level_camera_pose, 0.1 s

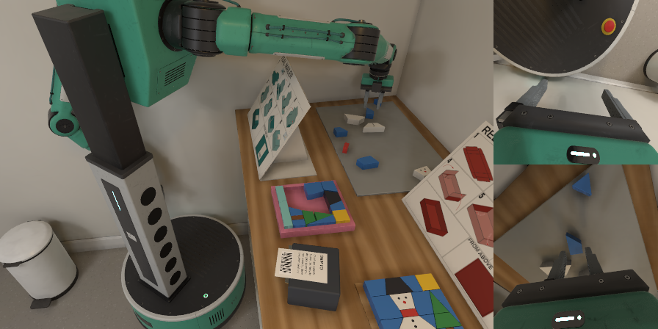R 464 671 1157, -1 100 -1, 96 0 -30, 37. L -520 1126 1123, 0 100 -1, -99 0 -11, 110. Base. Camera 1593, -3 63 77, 100 5 0
R616668539499600499596500470037 L370781531500600499401500489110 B500500500

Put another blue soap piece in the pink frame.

R616669540500600499596500470037
